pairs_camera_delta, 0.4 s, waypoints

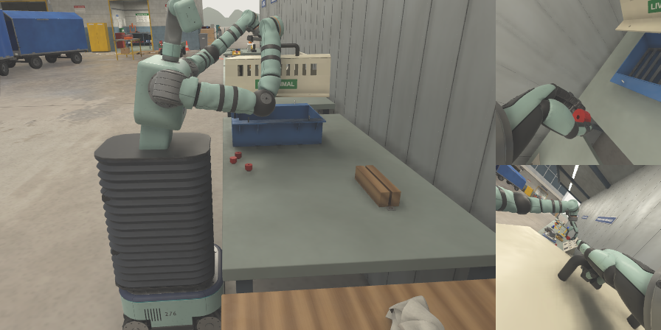R 89 -445 1459, -4 65 76, 25 -73 64, 0, tips 54 81 67, 19 32 51, 4 36 45. L 107 -595 1891, 2 93 37, -99 -3 12, 21, tips 13 -21 104, 18 -54 105, 4 -55 105. Base. Camera 507, -2 -93 -37

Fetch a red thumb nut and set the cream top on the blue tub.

R: position x=-14 y=-45 z=+89 rotation rx=+0.1 ry=-12.1 rz=-5.2 thumb thumb_x=+0 thumb_y=+0 thumb_z=+0 index index_x=+0 index_y=+2 index_z=-1 middle middle_x=+0 middle_y=+1 middle_z=+0 | L: position x=-1 y=+0 z=-1 grip=-15 thumb thumb_x=+1 thumb_y=-12 thumb_z=-3 index index_x=-1 index_y=+7 index_z=-2 middle middle_x=+0 middle_y=+5 middle_z=-2 | base forward=+0 left=+0 turn_left=+0.0
